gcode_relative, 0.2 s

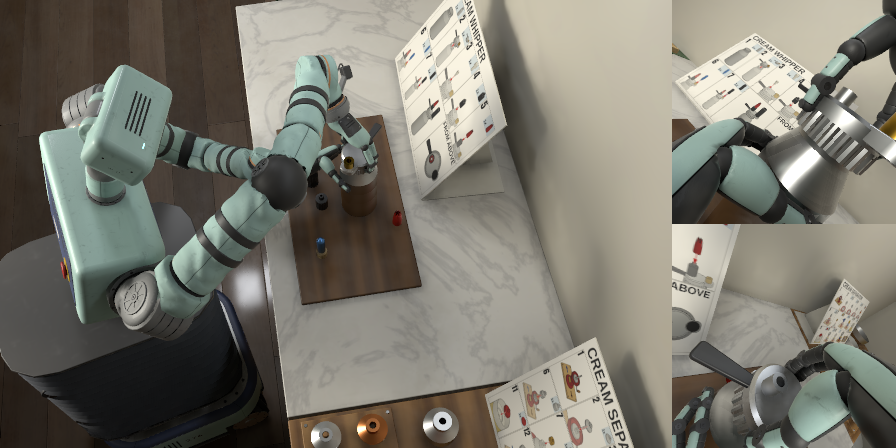R 571 -27 203, 0 0 -100, 36 -93 0, 60, tips 15 3 105, 18 75 105, 3 75 105. L 574 -22 133, 58 -81 -9, -81 -58 1, 77, tips 12 8 104, 18 -84 106, 3 -81 106. Base. Camera 235 -810 1469, 16 45 -88, 92 -38 -3

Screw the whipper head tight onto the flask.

T1 G91 G1 X-0.4 Y0.1 Z0.2 A0.0 B0.0 C0.0 S48.9
T1 M100 (thumb) -1.0 -37.1 6.0
T1 M100 (index) 2.4 28.7 4.1
T1 M100 (middle) 0.9 13.0 2.0
T2 G91 G1 X-0.4 Y0.1 Z0.2 A0.0 B0.0 C0.0 S62.5
